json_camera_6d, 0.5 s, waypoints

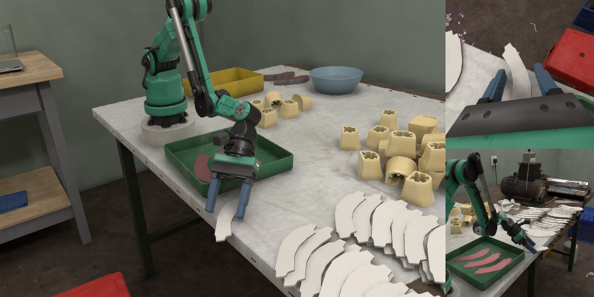R 5 104 640, -23 93 -28, -92 -12 38, 46. Camera 384, -6 -90 -43
{"arm": {"position": [0.005, 0.104, 0.640], "rotation": [-0.324, -0.343, -0.882, -0.917, -0.116, 0.382], "gripper": 0.046}}

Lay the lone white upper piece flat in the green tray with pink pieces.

{"arm": {"position": [0.005, 0.106, 0.641], "rotation": [-0.314, -0.346, -0.884, -0.919, -0.123, 0.375], "gripper": 0.042}}
